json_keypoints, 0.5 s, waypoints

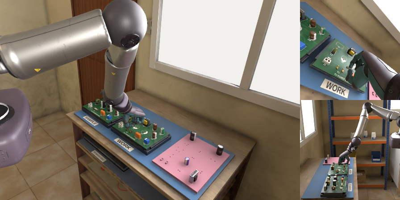R 526 181 875, 0 0 -100, 95 32 0, 0, tips 17 37 106, 19 54 108, 7 45 65, -10 42 58, -22 41 52. Camera 215 -527 1407, 43 78 -45, 89 -46 6
{"arm": {"points": [526.0, 180.7, 994.7, 516.8, 177.6, 874.7, 535.8, 183.9, 874.7], "thumb": [17.2, 36.5, 105.6], "index": [19.4, 53.8, 107.6], "middle": [6.5, 44.6, 64.5], "ring": [-9.6, 41.8, 57.7], "little": [-21.7, 41.1, 52.4]}}

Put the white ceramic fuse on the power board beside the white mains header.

{"arm": {"points": [520.2, 201.2, 969.7, 511.0, 198.2, 849.7, 530.1, 204.6, 849.7], "thumb": [17.8, 40.0, 104.6], "index": [19.6, 50.3, 105.8], "middle": [6.5, 44.1, 64.9], "ring": [-9.7, 41.6, 57.8], "little": [-21.2, 40.3, 53.1]}}
